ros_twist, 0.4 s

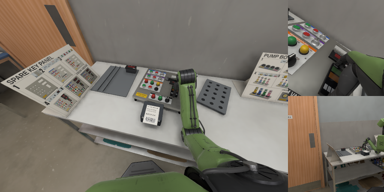R 557 -267 74, 0 1 -100, 90 -44 -1, 90, tips 15 -4 124, 24 100 125, 7 100 126, -10 43 55. Base. Camera 127 -8 549, 64 -7 -76, -10 -99 0

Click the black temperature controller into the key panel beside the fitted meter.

twist: {linear: {x: -0.001, y: 0.001, z: -0.002}, angular: {x: 0.00, y: 0.00, z: 0.00}}
gripper: {position: 0.075}
thumb: {thumb_x: -0.002, thumb_y: -0.015, thumb_z: 0.000}
index: {index_x: 0.000, index_y: 0.007, index_z: -0.002}
middle: {middle_x: 0.001, middle_y: 0.008, middle_z: -0.002}
ring: {ring_x: 0.000, ring_y: 0.000, ring_z: 0.000}
cmd_vel: {linear: {x: 0.000, y: 0.000}, angular: {z: 0.000}}
